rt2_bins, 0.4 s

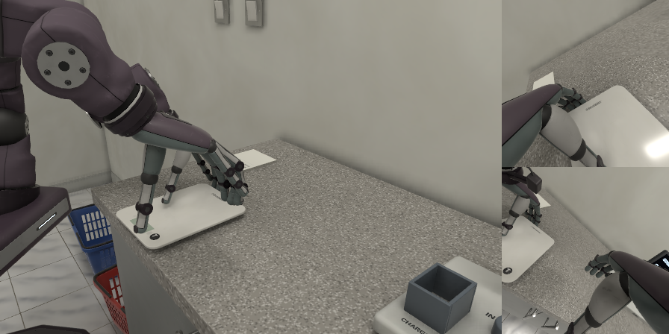R 633 -173 1018, 8 -4 -100, 72 69 3, 114, tips 15 -24 137, 21 110 141, 4 109 141, -13 110 136, -28 111 118. L 562 97 899, 3 -22 -98, -69 -71 14, 114, tips 15 25 137, 21 -110 141, 4 -110 140, -13 -110 136, -28 -111 118. Camera 793 -641 1292, -13 91 -40, 99 14 -1

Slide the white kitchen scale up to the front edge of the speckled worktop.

0 128 128 128 128 128 128 0 128 128 128 128 128 128 128 128 128 128 128 128 128 128 128 135 134 134 128 128 128 0 128 128 128 128 128 128 128 128 128 128 128 128 128 128 128
